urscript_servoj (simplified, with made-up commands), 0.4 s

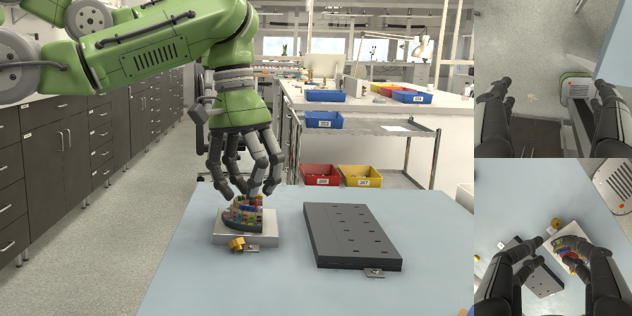R joints -9 -6 27 89 125 129 7, 487 -167 91, 14 -12 -98, -67 72 -18, 29, tips 18 -22 146, 18 23 147, -18 23 147, -18 -23 147. L joints 20 -21 72 57 53 -139 123, 453 332 157, 0 0 -100, 0 -100 0, 126, tips 18 74 147, 18 -74 147, -18 -74 147, -18 74 147. Torso joints 845. Base. Camera 413 -821 298, 8 97 -24, 100 -8 2
right: servoj([-0.1614, -0.1086, 0.4710, 1.5541, 2.1886, 2.2489, 0.1274])
right: rq_move(196)
right: set_thumb([0.018, -0.022, 0.146])
right: set_index([0.018, 0.023, 0.147])
right: set_middle([-0.018, 0.023, 0.147])
right: set_ring([-0.018, -0.023, 0.147])
left: servoj([0.3473, -0.3664, 1.2620, 0.9969, 0.9273, -2.4246, 2.1505])
left: rq_move(0)
left: set_thumb([0.018, 0.074, 0.147])
left: set_index([0.018, -0.074, 0.147])
left: set_middle([-0.018, -0.074, 0.147])
left: set_ring([-0.018, 0.074, 0.147])
set_torso([0.845])
set_base([0.000, 0.000, 0.0000])

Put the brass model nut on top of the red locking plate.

right: servoj([-0.1778, -0.1277, 0.3711, 1.6692, 2.1805, 2.1235, 0.7790])
set_base([0.000, 0.000, 0.0002])
